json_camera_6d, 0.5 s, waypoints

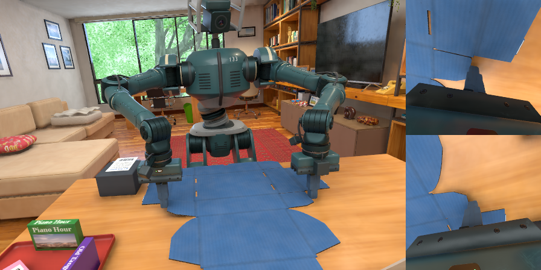R -106 187 634, 6 96 28, -100 6 -2, 0. L 309 165 646, 8 96 28, 100 -9 2, 0. Base. Camera 377, -7 -96 -29
{"right": {"position": [-0.106, 0.187, 0.634], "rotation": [0.039, 0.278, -0.960, -0.998, 0.064, -0.022], "gripper": 0.000}, "left": {"position": [0.309, 0.165, 0.646], "rotation": [-0.047, -0.278, 0.960, 0.996, -0.089, 0.023], "gripper": 0.000}, "base": [0.000, 0.000, 0.000]}

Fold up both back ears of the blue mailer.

{"right": {"position": [-0.062, 0.136, 0.621], "rotation": [0.040, 0.277, -0.960, -0.977, 0.213, 0.021], "gripper": 0.000}, "left": {"position": [0.306, 0.166, 0.647], "rotation": [-0.043, -0.278, 0.960, 0.996, -0.081, 0.021], "gripper": 0.000}, "base": [0.000, 0.000, 0.000]}
